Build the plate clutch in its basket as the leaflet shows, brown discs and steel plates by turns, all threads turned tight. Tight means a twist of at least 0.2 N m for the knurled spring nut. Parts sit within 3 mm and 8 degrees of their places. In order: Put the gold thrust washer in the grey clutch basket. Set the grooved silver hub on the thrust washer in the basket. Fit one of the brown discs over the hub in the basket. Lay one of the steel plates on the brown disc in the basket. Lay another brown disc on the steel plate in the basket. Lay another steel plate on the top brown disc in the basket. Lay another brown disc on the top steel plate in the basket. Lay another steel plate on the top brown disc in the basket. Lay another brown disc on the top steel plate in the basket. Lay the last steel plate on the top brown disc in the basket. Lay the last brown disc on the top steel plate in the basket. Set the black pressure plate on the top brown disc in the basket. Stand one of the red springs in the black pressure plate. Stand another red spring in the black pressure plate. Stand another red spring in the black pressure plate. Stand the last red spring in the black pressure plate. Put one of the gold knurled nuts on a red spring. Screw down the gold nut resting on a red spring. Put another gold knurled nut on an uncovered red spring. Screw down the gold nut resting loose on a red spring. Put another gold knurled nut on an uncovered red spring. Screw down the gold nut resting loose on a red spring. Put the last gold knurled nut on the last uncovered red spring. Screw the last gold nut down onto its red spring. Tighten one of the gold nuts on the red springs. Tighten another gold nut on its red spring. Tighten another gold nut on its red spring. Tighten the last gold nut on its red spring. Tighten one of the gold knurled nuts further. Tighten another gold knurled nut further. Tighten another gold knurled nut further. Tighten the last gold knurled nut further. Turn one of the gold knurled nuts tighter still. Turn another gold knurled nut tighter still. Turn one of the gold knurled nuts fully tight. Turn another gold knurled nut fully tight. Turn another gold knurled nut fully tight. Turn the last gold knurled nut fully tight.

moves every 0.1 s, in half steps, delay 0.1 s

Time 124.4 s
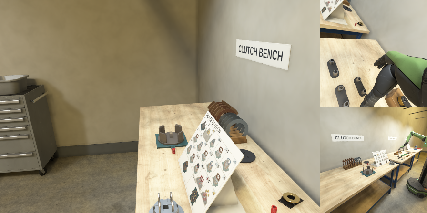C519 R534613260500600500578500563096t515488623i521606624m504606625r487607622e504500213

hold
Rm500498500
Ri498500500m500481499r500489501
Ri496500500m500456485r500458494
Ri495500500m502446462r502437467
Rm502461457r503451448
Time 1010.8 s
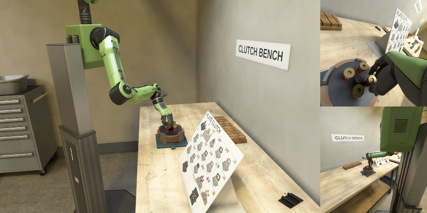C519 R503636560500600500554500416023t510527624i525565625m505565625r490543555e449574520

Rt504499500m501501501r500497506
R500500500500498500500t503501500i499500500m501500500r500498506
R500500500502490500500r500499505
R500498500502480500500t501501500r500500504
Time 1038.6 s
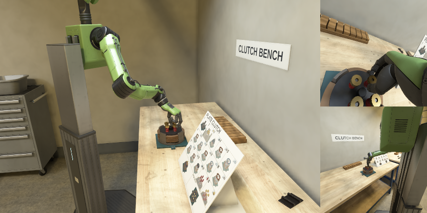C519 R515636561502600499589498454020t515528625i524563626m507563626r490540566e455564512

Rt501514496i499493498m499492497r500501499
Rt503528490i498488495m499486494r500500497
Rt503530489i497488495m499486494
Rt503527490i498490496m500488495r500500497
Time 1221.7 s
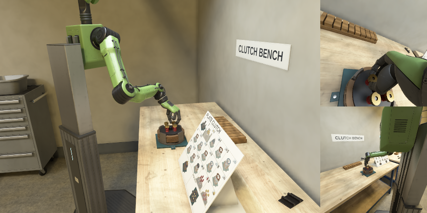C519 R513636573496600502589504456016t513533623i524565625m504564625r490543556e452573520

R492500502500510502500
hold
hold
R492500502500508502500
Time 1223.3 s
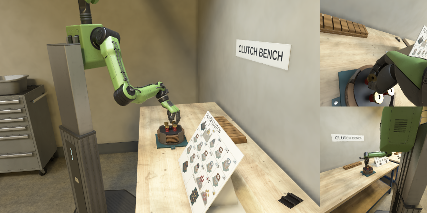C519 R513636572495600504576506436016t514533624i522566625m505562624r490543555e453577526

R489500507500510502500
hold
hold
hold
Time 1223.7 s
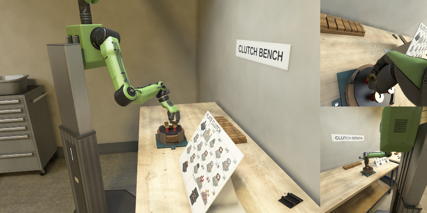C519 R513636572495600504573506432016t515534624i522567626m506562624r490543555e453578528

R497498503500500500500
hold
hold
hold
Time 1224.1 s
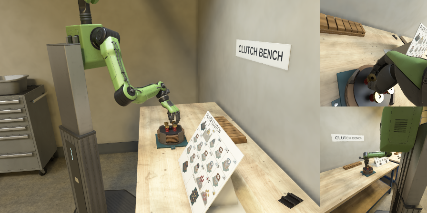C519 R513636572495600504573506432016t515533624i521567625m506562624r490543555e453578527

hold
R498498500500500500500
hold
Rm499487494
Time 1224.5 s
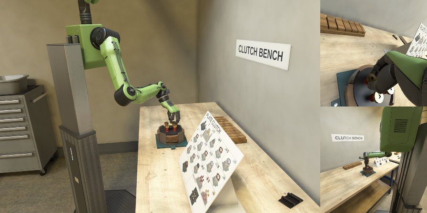C519 R513636572495600504573506432016t516533624i521566625m506561624r490543555e453578527

hold
R498500500500500500500
Rt505531485m500487494
hold
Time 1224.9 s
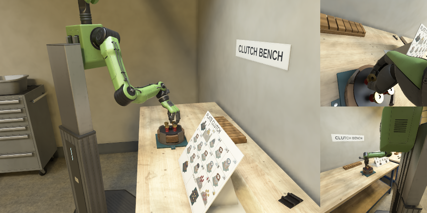C519 R513636572495600504574506433016t516533624i521566625m505561624r490543555e453578527

hold
Rt503527488i500481493m500489495
Rt501512496i500492498m500495498
Rt500499500i499501500m500501500
Rt500498500i499502500m500502500
Rt500498500i499503500m500503500
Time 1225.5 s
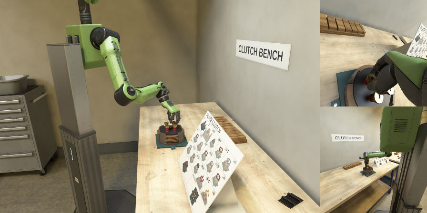C519 R513636572495600503574506433019t516531624i521568625m506562624r490543555e453578527

Rt500498500i499503500m500503500
Rt500498500
R500500500m499502500
Ri500498500
Ri500496500m499502500
Rm500502500
Ri500497500
Ri501497499
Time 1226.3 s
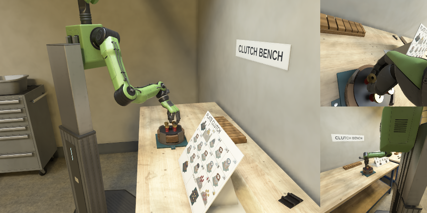C519 R513636572495600504574506432024t516528624i520569626m506565624r490543555e453578527

R502500500500498500500i501496499
R506500499500496498500
R504500501501486498500
R502498501500474498500i499498500
R500498502500466498500i499500500m500499500
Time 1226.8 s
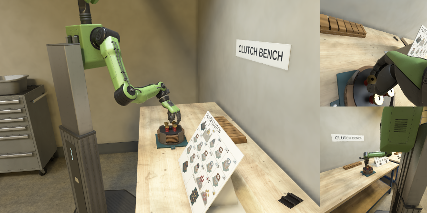C519 R514636572496600503577505436024t516527624i521566625m506566624r490543555e453577526

R500500502500462498500
R499500502499462496500
R499500502499466496500
R499500502500472498500
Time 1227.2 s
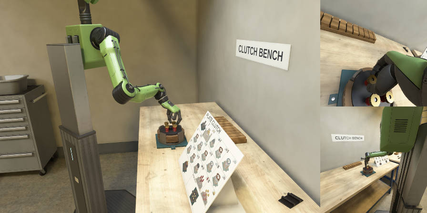C519 R514636572497600502591503458024t516527624i520566625m506566624r490543555e453573520

R498500500500480498500
R498500500500488498500
hold
Ri501500500
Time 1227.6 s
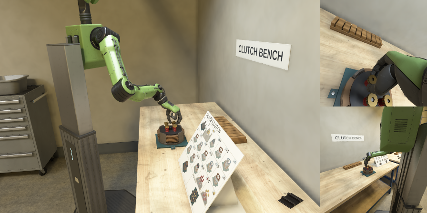C519 R514636572498600501596502473024t516527624i520566625m506566624r490543555e453569516

hold
hold
R500500502
Rt499503500i502497500m501499501r500497511
Rt499504500i502496500m501498501
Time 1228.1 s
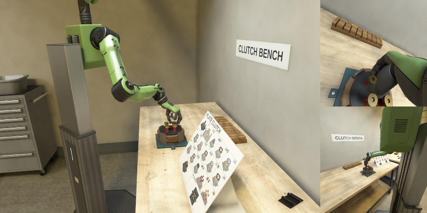C519 R514636572498600501596502473024t516528624i521567625m506566624r490543556e453569516

Rt499499500i502496500m500497501
Rt500505499i500498500m500499500r500500502
R500500500500500500500t501516495i499494497m500494497r500500498
Rt503526491i498489496m500490495r500500497
Rt503527490i498488496m499489495r500500497
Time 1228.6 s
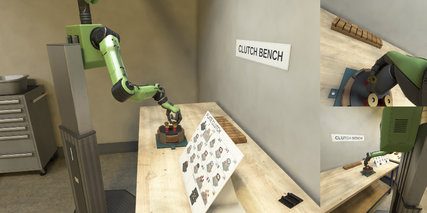C519 R514636572498600501596502473019t516530624i523564625m506564625r490540565e453569517

Rt502527490i498488496m499488495r500500497
Rt501519494i499491498m500492497r500500497
Rt501518494m500492497r500500497
Rr500501497
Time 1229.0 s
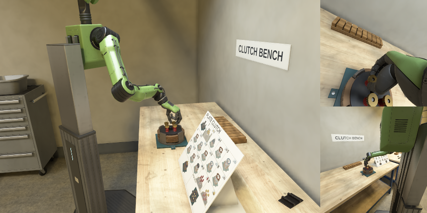C519 R514636572498600501596502473018t516531624i524564625m506564624r490540561e453569517

Rr500501497
R498500500t501521492i498490496m500491496
R492500502t501523492i498489496m500490496r500501498
R486500503500500502500i498488496m500489496
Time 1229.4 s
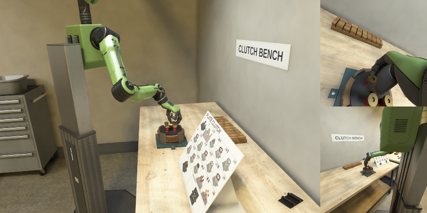C519 R514636572498600501596502473018t516531624i524564625m506564625r490541557e453569517

Rt502524491i498486496m500487495r500501499
Rt502526489i497483494m499485493r500501499
Rt502529487i497481493m499483492
R492500502t503530486i497480492m499482492
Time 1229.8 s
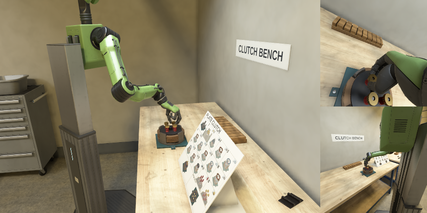C519 R513636573497600501596503473017t516533623i524566626m505565625r490543556e452570516

hold
hold
R494500501500508502500
R494500500500516502500
R492500500500518502500
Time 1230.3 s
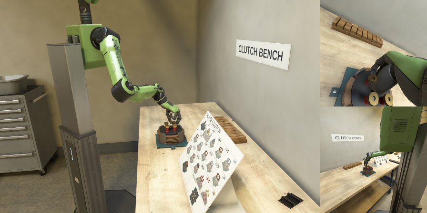C519 R513636573497600501596503471016t516534623i525565625m504564625r490543556e452570517

R492500500500514502500
R492500502500510502500
hold
hold
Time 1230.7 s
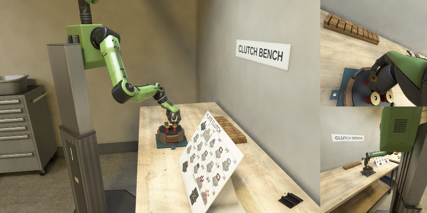C519 R513636573496600502592504462016t515534623i525565625m504564625r490543556e452572519

R492500500500508502500
R494500500500514502500i496479492m501483492
R492500500500518502500
R490500500500516502500
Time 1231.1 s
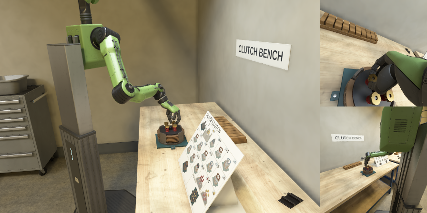C519 R513636573496600502590504457016t515534623i525565625m505564625r490543556e452573520

R490500500500510502500
hold
hold
R492500500500508502500
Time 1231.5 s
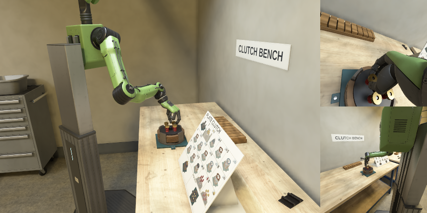C519 R513636573496600503587505451016t514534623i525565625m506565625r490543556e452574522

R492500500500516502500
R490500500500520502500
R488500501500518502500t507529487i496479492
hold
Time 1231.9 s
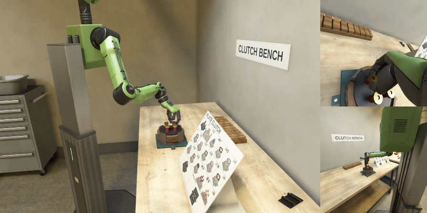C519 R513636573496600504583506444016t513534623i525565625m506565625r490543556e452576524

R488500501
hold
Rt509528487i495478491m500481491
hold
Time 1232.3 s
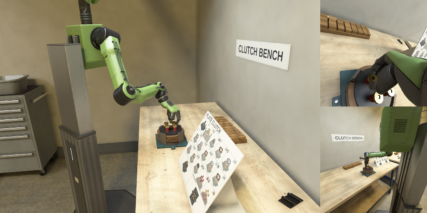C519 R513636573496600504580506441016t513534623i526565625m506565625r490543556e452576524

R488500503500504502500
R490500502500510502500
R492500502500514502500
R490500502500516502500t508529487m497482492
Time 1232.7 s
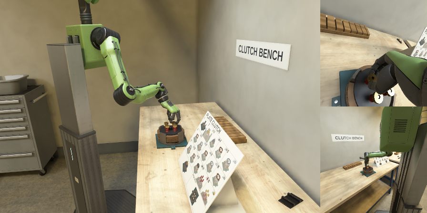C519 R513636573496600504579506439016t515534623i526565625m508565624r490543556e452577525

R489500505500516502500
R488500503500512502500
hold
hold
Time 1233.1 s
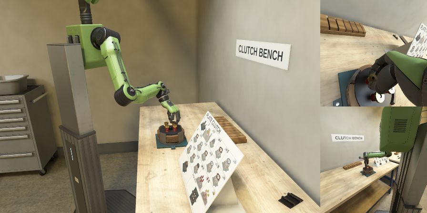C519 R513636573496600505573507432016t514534623i526565625m505565624r490543556e453578527

R496498501500500500500
Rt510528487i494476491
hold
hold
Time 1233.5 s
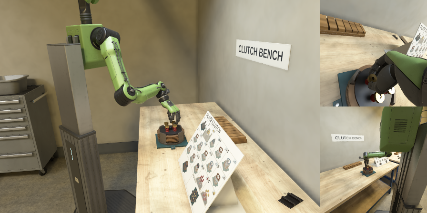C519 R513636573496600505573506432016t515534623i525565625m505564624r490543556e453578527

Rt508526489i497480493m501485493
R492498502t503511497i499492498m501494498
Rt499500500i501500500m499500500
Rt499499500i500502500m499502500
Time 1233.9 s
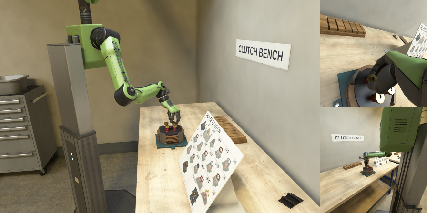C519 R513636573496600505573506432017t516533624i523566626m506564625r490543556e453578527

Rt500497500i500502500m499502500
Ri499501499m500501499
hold
hold
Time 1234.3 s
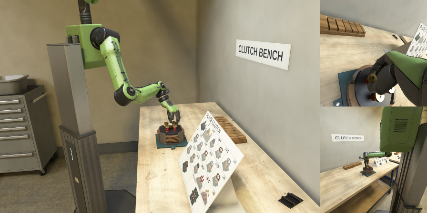C519 R513636573496600505573506432024t515530624i524570626m505568625r490543556e453578527

hold
R503500497498496500500
R509500494498490499500
R507500494498480499500
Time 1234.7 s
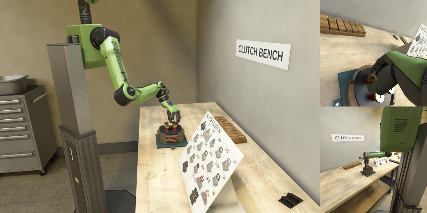C519 R513636573496600504574506433024t515530624i524570625m505568624r490543556e453578527

R504500499500472498500t500498499i500498500m500499500r500500501
R502500501500466498500m500498500
R500500500500464498500
R498500500499464496500t499500500
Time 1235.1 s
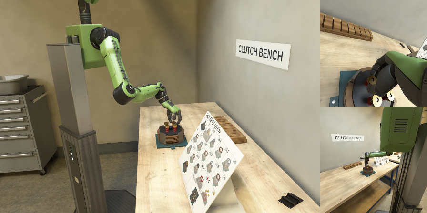C519 R514636572496600502587504450026t516527623i523568625m505567624r490543556e453575523

R499500502499466496500
R499500502500472498500t499501500
R499500502500482498500r500499501
R499500502500490500500t500500501m501501501r500498504
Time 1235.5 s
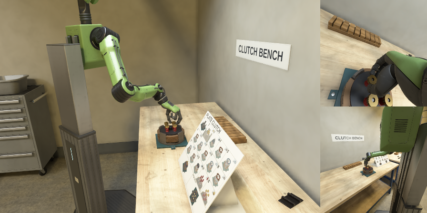C519 R514636572498600501595502470025t515527623i523567625m505566624r490543557e453570518

Rr500499505
R500500500500500500500t500499501r500499506
Rr500499505
Rr500499504
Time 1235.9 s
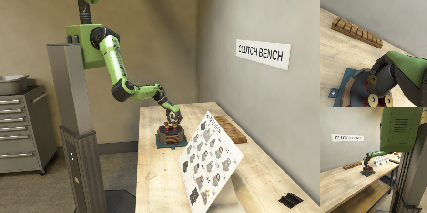C519 R514636572498600501596502473026t515526624i523567625m506567625r490541563e453570517

Rm500501500
Rt501506500i500496500m500495500
Rm500495500
Rt500505500i500496500m500495500
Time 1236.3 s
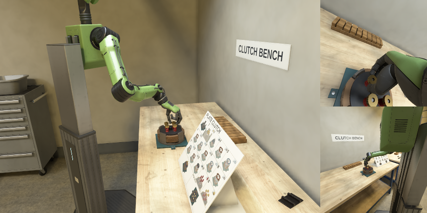C519 R514636572498600501596502473022t515528625i523565625m506565625r490540566e453570517

Rt500502499i500501500m500499499
Rt501512497i499496499m500495498r500500499
Rt502522492i499491497m500490495r500500497
Rt503529488i498487495m500487494
Rt503528489i498488496r500500497
Ri498488496m499487494r500500497
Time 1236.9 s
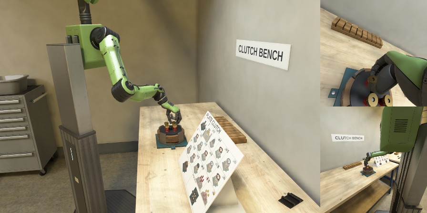C519 R514636572498600501596502473017t515531624i523563625m507563625r490540563e453570517

hold
Rr500501497
Rt504528489m500487495
Rr500501497
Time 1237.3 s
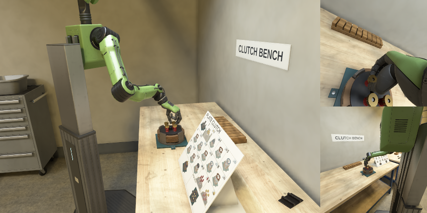C519 R514636572498600501596502473017t514531624i523563625m506563625r490541559e453570517

R496498501t505533485i498485495m499484493
R490498502500500502500t505535484m499483492r500501498
R488500503i498484494
Rt505533485i497483494r500501499
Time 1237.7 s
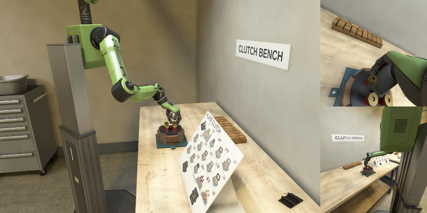C519 R513636572498600501596503473016t515533624i524564625m506564625r490542557e453569517

Rt505532485i497482493m499481491r500501499
hold
hold
R494500501500508502500
R494500501500516502500
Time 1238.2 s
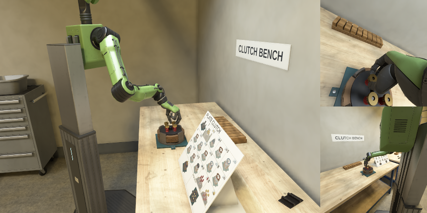C519 R513636572497600501596503473016t515533624i525564625m505564625r490543556e452569516

R492500502502518501500
R493500504502514501500
R493498504500510502500t505530486i495480493m501483492
hold
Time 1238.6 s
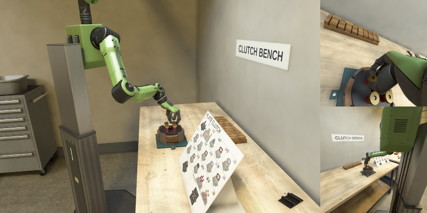C519 R513636572497600502593504462015t514534623i526565625m504563625r490543556e452571518

hold
R493500504500508502500
R495500503500514502500
R493500504500518502500
